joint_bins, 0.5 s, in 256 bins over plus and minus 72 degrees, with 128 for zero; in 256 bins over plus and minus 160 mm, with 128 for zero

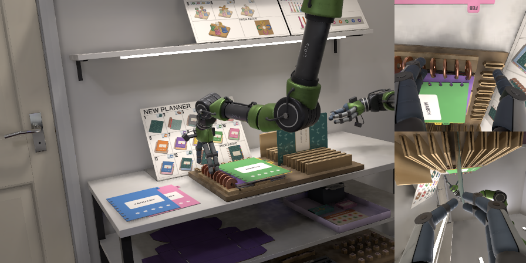R joints 29 7 76 -99 79 -13, 513 -202 945, -4 98 -21, -100 -4 1, 7, tips 0 -13 145, 12 12 147, -12 11 146. L joints 19 9 88 17 -60 153, 570 358 852, 0 1 -100, 100 -7 0, 126, tips 0 72 145, 12 -71 147, -12 -71 147. Torso joints 697. Base. Camera -796 1016 1295, 89 -41 -21, -43 -90 -8

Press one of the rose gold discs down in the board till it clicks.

128 128 128 128 128 128 16 128 128 128 128 128 128 128 128 128 128 127 129 128 128 128 254 128 128 128 128 128 128 128 128 128 128 128 128 128
